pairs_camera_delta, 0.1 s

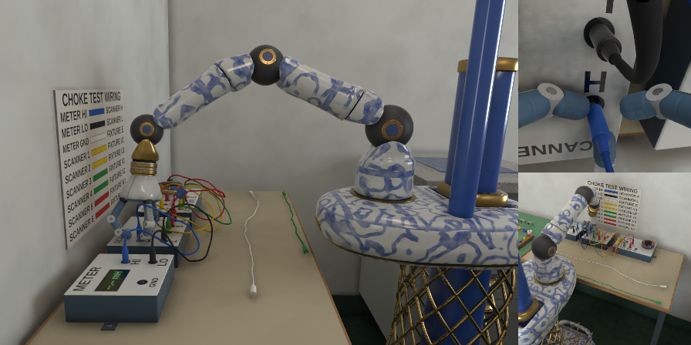R -279 154 901, -9 100 0, -36 -3 -93, 26, tips 0 -21 133, 18 11 133, -18 11 132. Base. Camera 1210, 3 -98 -21

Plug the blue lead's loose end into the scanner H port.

position x=+0 y=+0 z=+0 rotation rx=-0.1 ry=+0.0 rz=+0.0 grip=-1 thumb thumb_x=+0 thumb_y=+0 thumb_z=+0 index index_x=+0 index_y=+0 index_z=+0 middle middle_x=+0 middle_y=+0 middle_z=+0 | base forward=+0 left=+0 turn_left=+0.0
